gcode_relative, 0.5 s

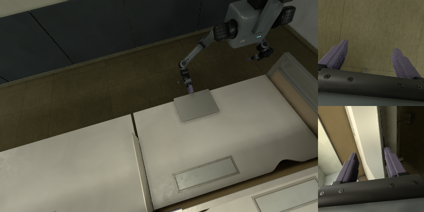R 178 -470 786, 94 2 -34, -34 -1 -94, 56. L -43 308 751, -52 0 -85, 0 100 0, 94. Base. Camera 863 -855 2000, -46 4 -89, 25 96 -9

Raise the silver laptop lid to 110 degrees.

T1 G91 G1 X68.5 Y1.7 Z0.3 A0.0 B0.2 C-0.1 S55.6
M100 (base) -0.3 0.0 0.0
